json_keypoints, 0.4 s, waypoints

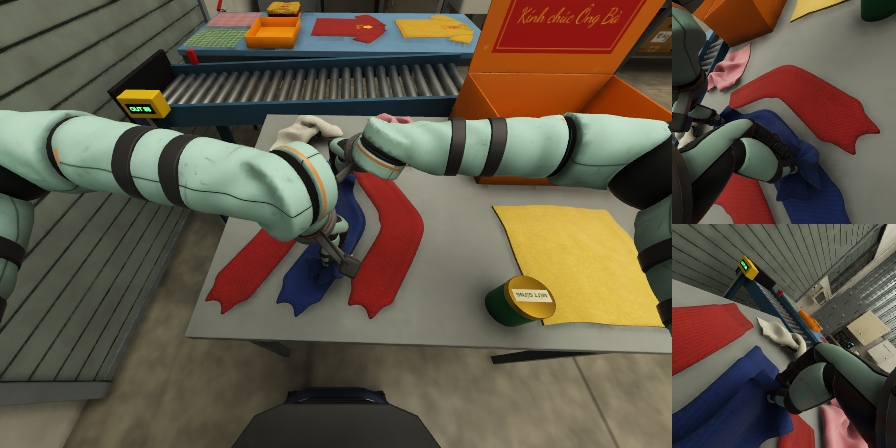R 642 -2 50, 21 9 -97, 89 40 23, 0, tips 14 27 105, 18 39 105, 4 36 104. L 424 14 51, -26 16 -95, -82 48 31, 0, tips 14 -34 104, 18 -46 105, 4 -42 106. Base. Head 0 36. Camera 254 0 402, 57 0 -82, 0 -100 0
{"right": {"points": [616.9, -13.0, 167.0, 633.4, -5.6, 48.0, 651.1, 2.3, 52.6], "thumb": [14.4, 27.2, 104.6], "index": [18.2, 39.1, 104.5], "middle": [3.8, 36.4, 104.4]}, "left": {"points": [455.2, -4.3, 165.1, 415.5, 19.3, 53.9, 432.0, 9.6, 47.8], "thumb": [13.6, -34.2, 104.5], "index": [18.1, -45.8, 105.0], "middle": [3.8, -41.9, 105.8]}, "base": [0.0, 0.0, 0.000], "head": [0.001, 0.621]}

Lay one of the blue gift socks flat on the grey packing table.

{"right": {"points": [622.4, 5.5, 149.6, 633.6, 10.4, 29.8, 651.6, 18.4, 33.5], "thumb": [18.2, 67.6, 81.3], "index": [12.8, 13.2, 87.5], "middle": [4.9, 25.5, 96.4]}, "left": {"points": [452.8, 14.9, 148.8, 418.0, 35.5, 35.3, 434.6, 25.6, 30.2], "thumb": [18.7, -72.4, 78.8], "index": [15.5, -20.9, 90.5], "middle": [5.0, -27.1, 95.8]}, "base": [0.3, 0.3, 0.000]}
